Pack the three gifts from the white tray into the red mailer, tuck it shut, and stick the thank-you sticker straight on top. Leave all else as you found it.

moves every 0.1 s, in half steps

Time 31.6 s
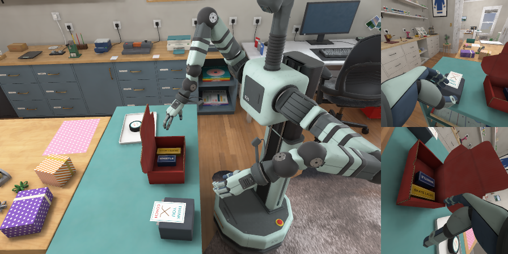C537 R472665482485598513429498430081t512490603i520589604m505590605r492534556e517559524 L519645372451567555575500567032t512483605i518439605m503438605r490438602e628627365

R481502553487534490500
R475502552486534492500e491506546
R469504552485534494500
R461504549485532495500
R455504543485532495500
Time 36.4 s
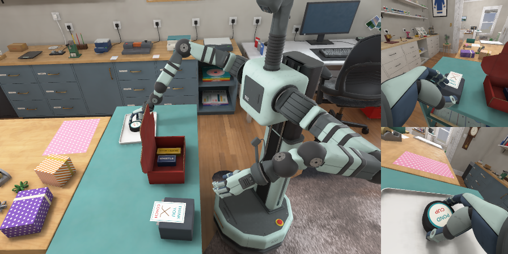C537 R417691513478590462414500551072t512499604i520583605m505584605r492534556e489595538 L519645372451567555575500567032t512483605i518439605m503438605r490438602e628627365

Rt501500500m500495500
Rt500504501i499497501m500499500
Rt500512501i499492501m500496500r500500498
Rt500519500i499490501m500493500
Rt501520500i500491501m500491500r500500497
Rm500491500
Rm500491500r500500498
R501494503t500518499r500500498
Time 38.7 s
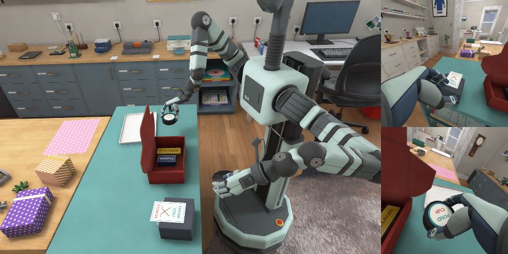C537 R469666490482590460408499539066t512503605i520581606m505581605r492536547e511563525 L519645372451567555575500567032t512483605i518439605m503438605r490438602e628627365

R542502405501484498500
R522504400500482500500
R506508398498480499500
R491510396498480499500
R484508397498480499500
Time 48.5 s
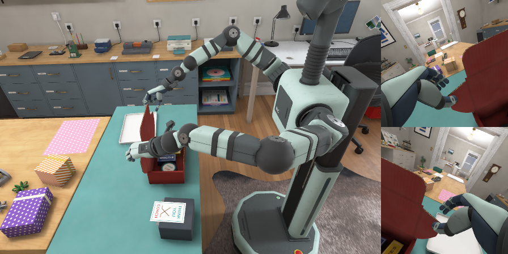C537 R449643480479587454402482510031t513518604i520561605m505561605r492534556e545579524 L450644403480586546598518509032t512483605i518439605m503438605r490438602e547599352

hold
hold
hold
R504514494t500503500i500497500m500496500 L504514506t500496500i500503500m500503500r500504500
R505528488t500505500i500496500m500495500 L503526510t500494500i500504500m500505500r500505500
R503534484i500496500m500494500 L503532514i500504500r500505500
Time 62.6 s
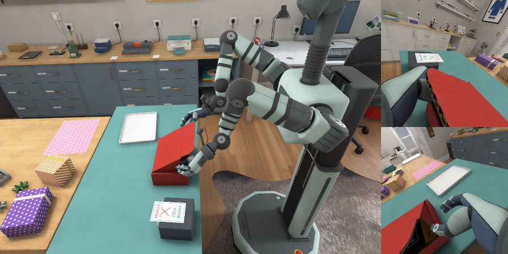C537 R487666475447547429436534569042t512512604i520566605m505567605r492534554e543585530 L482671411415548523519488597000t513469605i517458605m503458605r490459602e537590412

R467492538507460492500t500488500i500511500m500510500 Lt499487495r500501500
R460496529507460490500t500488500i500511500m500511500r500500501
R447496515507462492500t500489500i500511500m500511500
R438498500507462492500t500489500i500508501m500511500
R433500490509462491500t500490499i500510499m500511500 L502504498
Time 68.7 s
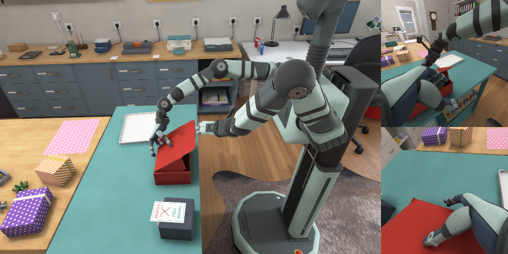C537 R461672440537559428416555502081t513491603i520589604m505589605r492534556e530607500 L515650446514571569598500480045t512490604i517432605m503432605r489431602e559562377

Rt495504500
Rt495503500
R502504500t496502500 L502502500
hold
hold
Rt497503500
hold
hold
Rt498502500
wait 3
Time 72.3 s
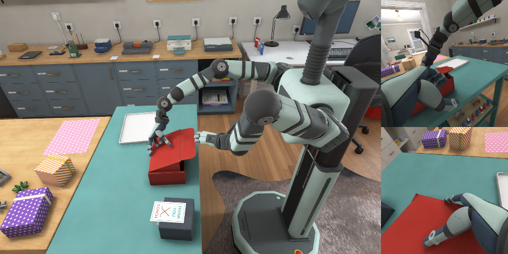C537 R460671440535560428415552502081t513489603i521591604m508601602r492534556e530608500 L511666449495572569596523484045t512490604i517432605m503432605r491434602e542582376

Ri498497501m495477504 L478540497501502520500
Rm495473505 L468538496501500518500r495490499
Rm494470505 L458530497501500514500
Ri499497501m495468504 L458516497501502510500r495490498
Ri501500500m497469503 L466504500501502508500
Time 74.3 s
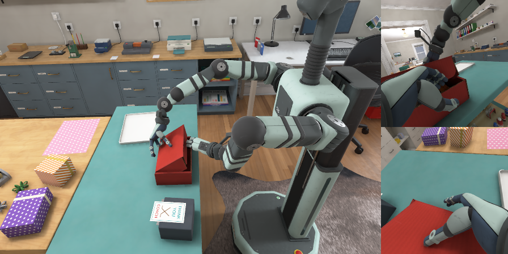C537 R461672440537559428416555502081t512491604i520589604m506590605r492534556e530608500 L501674448483570569591539484045t512490604i517432605m503432605r490432602e536598373

Le514538435
Le518544435
Rt497502500 Lr499497499e520546439
Rt497501500 Le522548445
Le523552451
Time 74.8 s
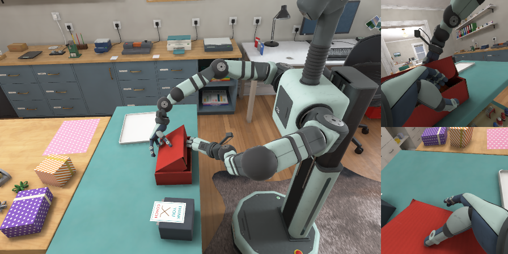C537 R461672440537559428416555502081t512491604i520589604m506590605r492534556e530608500 L501674448483570570591539484045t512490604i517432605m503432605r490432602e540611357

Rt498501500 Le523554453
Le523556461
Rt498501500 Le524550469
Rt498500500 Lr499496501e524554475
Le525554478
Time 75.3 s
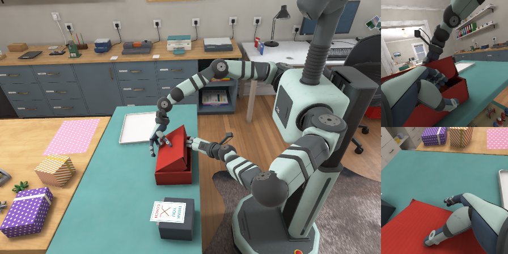C537 R461672440537559428416555502081t512491604i520589604m506590605r492534556e530608500 L501674448483570569591539483045t512490604i517432605m503432605r490432602e547626347

Le525552482
Le525552486
Rt498500500 Le525552490
Rt499499500 Le522548493
L500502500e522546497
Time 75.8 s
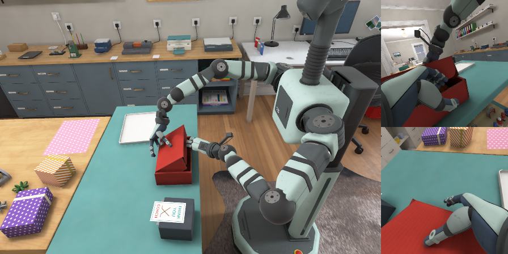C537 R461672440537559428416555502081t512490603i520589604m506590605r492534556e530608500 L501674448483570569591539483045t512490604i517432605m503432605r489431602e554640344

Le524548500
Le524550504
L500502500500500498500e524550506
Rt499499500 Le523550510
Lr499498499e525550514
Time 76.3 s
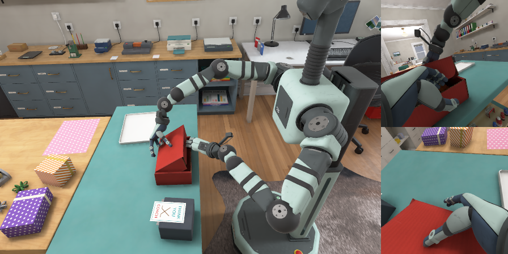C537 R461672440537559428416555502081t512490603i520589604m506590605r492534556e530608500 L501674448484570569591538483045t512490604i517432605m503432605r490431602e561653345

L502502500t500498500i500501500m500501500r500500499e525548516
R508504501499500510500 L504504500t500495500i500505500m500505500r500504500e517532511
R514506501501498522500 L506504500500498502500t500495500r500505500
R520506501500496530500 L508502501t500495500i500505500m500505500r500504500
R522508499500496536500 L510502501502500502500t500496500i500505500m500505500r500504500
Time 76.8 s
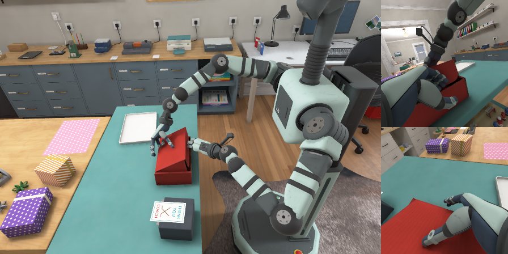C537 R462672440530563429410543501081t515490603i520589604m506590605r492534556e531603504 L502674448482570569591539484036t512485604i517437605m503437605r490438602e565660347

R522512499502496538500t496499499 L508502501t500496500i500505500m500505500
R518518501501498540500t495499499 L510500499500500502500t500496500m500503500
R514524501500498538500t494499499 L531484488500504504500m500501500
R510528501500500536500t494499499 L550468471499506508500t500494499i500504499m500502499
R508526501500500530500t494500499 L542470441499510514500t500494499i500504499
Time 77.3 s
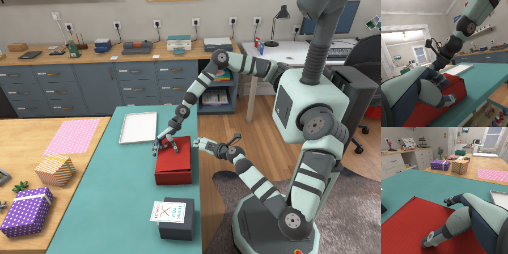C537 R465676440506570429400508499081t514488602i520589604m506590605r492534556e532600509 L510670443481569570588544481023t513478604i517443605m503442605r490441602e569658342

R508526501501500522500 L522482413499516520500t500501500i500499500m500500501e563440430
R506524502501500512500t494502500 L506492400499520522500t500503501m500499501e567428432
R504518502t497502500 L502494400499520522500e560420444
R502494502t498502500 L502494400498518524500
R500464506t498503500 L502494400498518524500
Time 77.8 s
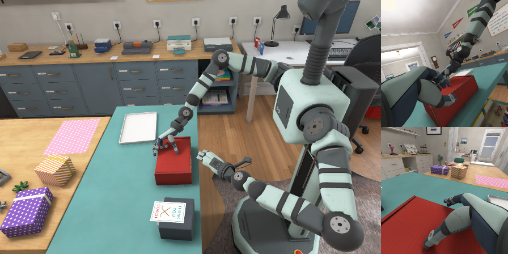C537 R465676440501572430400501499081t511489602i520589604m506590605r492534556e532600510 L512667417479566572573560467026t513480605i517441605m503441606r490441602e586639326

R480440525498494506500t497502500 L504494400499518522500
R461438548497488512500t501500501 L508492400499518522500
R443456568497482514500t502499501 L508492402498520524500
R433472576497480516500 L504492402498520524500
R431484580499480516500 L504494402499518522500
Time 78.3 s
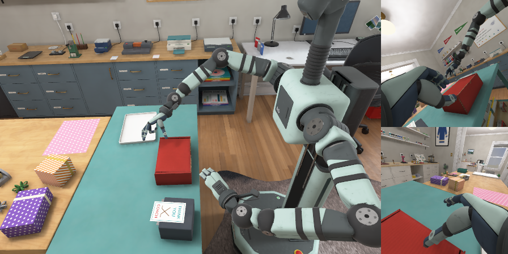C537 R451664455503570429402490486081t512490603i520589604m506590605r492534556e533601516 L513664390478563575552572455026t513480605i517441605m503441606r490441602e595626322

R431486578499480516500t501500500 L504494402499518522500
R446486565499482514500 L508496412499518520500
R461490550499488512500e493588486 L507496422499516518500
R471492538497492510500e496582476 L505494424499516518500
R486498525 L505494416499516520500
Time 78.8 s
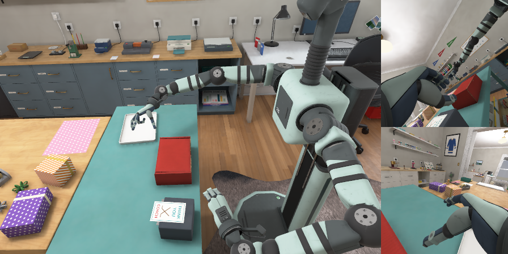C537 R439661468505570429406479473081t513490603i520589604m506590605r492534556e530623515 L514662366478559577531579448026t513480605i517441605m503441606r490441602e595626322

L504494412499516522500
L505496418499516520500
L506498436499512514500e477544513
L506500468500506506500
hold
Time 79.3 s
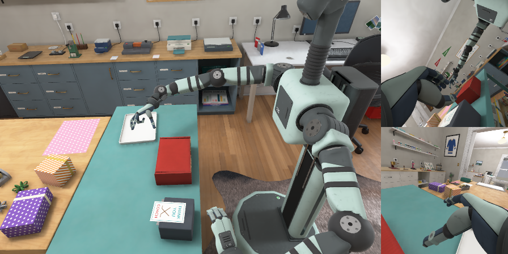C537 R438661469505570429406479473081t513490603i520589604m506590605r492534556e530625514 L514661349479557579515582445026t513480605i517441605m503441606r490441602e590635324

hold
hold
hold
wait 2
R508500501 L504500504
hold
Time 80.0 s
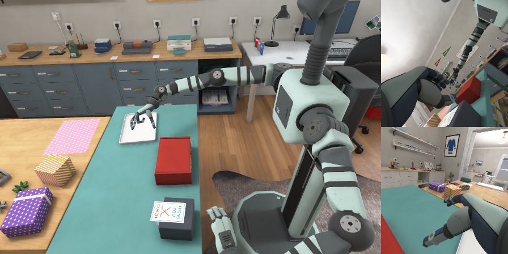C537 R439661469505570429406479473081t513490603i520589604m506590605r492534556e530624515 L514661350479557579515582445026t513480605i517441605m503441606r490441602e590635324

L504500502
hold
hold
R504500502 B500503497
B499510490
B498519480
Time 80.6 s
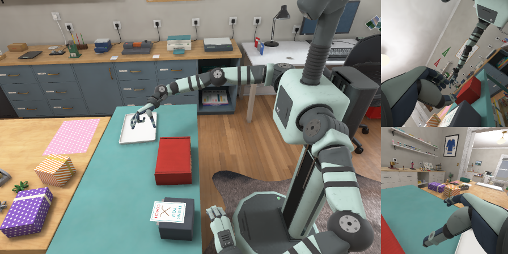C537 R439661470504570429406479475081t513490603i520589604m506590605r492534556e531624514 L513661350480558579515582444026t513480605i517441605m503441606r490441602e589635323

B498529470
B498537462
B498544454
B498550447
B498556442
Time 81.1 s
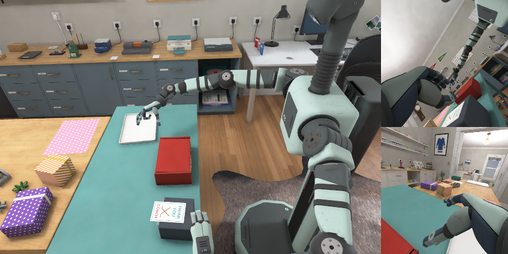C537 R445661476493570429403479489081t513490603i520589604m506590605r492534556e542624506 L500661346492557581506582443026t513480605i517441605m503441606r490441602e571635309

B498560438
B498561436
B498562435
R504502501 B498561436
B498560438
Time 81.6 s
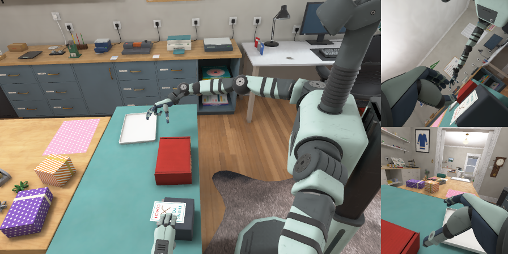C537 R455661483477570433403479512081t513490603i520589604m506590605r492534556e557624490 L479661345511557581493582443026t513480605i517441605m503441606r490441602e538635292

B498556442
B498551447
B499545453
B499538460
B498529468
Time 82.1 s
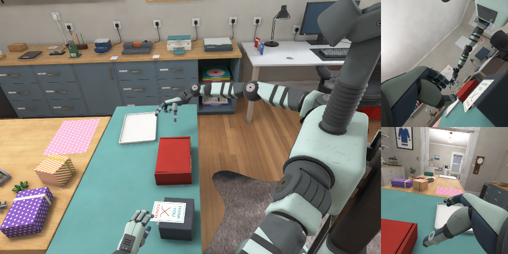C537 R464661488464570439407479530081t513490603i520589604m506590605r492534556e566624476 L461661347526557578482582446026t513480605i517441605m503441606r490441602e510635284

B498521478
B499512488
hold
hold
hold
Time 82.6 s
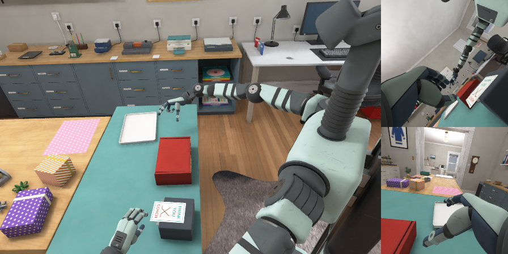C537 R467661489462570440408479534081t513490603i520589604m506590605r492534556e568624472 L458661348529557576480582446026t513480605i517441605m503441606r490441602e503635283

hold
hold
L498526501500506500500
L497550507500512500500
R506502501 L497568518501518502500e470538557
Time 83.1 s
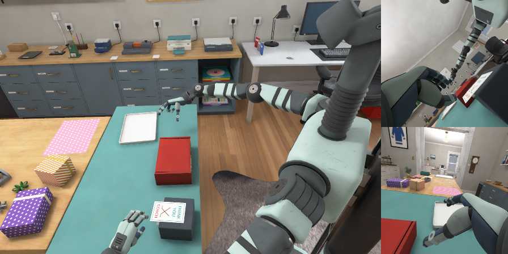C537 R467661489462570440408479534081t513490603i520589604m506590605r492534556e568624472 L457666349533557575478582447026t513480605i517441605m503441606r490441602e501639287

L501572523501522502500e465536568
L512550530e479522545
L525524532498506501500e496504512
L530508528
L525500524
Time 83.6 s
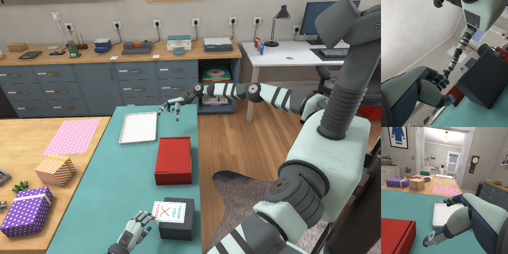C537 R467661489462570440408479534081t513490603i520589604m506590605r492534556e568624472 L460677355540557571472582450026t513480605i517441605m503441606r490441602e497643294

L514500515
L506500506
hold
hold
L504500500
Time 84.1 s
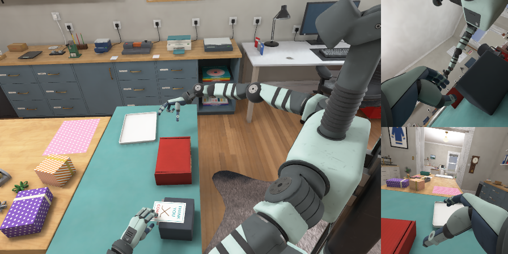C537 R467661489462570440408479534081t513490603i520589604m506590605r492534556e568624472 L462677358540557571472582450026t513480605i517441605m503441606r490441602e497642294

hold
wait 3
R506500498 L504500502t500496500i500503500m500504500r500503500
L506500506t500494500i500505500m500506500r500504500
L506500506r500504500
L506500506t500495500i500505500m500506500r500504500
